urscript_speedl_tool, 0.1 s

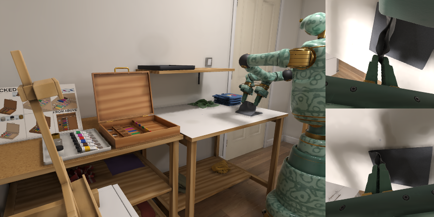R 640 309 1554, -34 90 -29, 77 44 47, 3. L 699 311 1462, -42 89 -18, 76 45 47, 9. Base. Camera 397, 0 23 97, 100 0 0

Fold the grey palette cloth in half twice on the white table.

speedl(in_tool([0.000, 0.071, 0.024, 0.08, 0.00, -0.01]), a=5) # right
rq_move(255) # right
speedl(in_tool([-0.003, 0.074, 0.025, 0.11, 0.00, 0.01]), a=5) # left
rq_move(252) # left
set_base([0.000, 0.000, 0.00])
